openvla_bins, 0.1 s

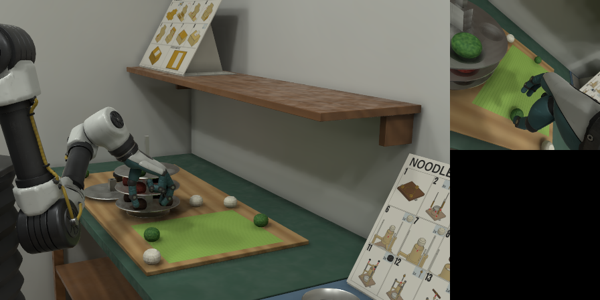R -184 124 1445, -1 98 22, 92 -8 39, 52, tips 15 13 124, 24 80 125, 6 80 126, -10 40 66, -21 38 59. Base. Camera 540, 1 -98 -22

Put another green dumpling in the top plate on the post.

130 136 122 129 123 127 139 128 128 128 128 128 128 128 128 128 128 128 128 128 128 128 128 128 128
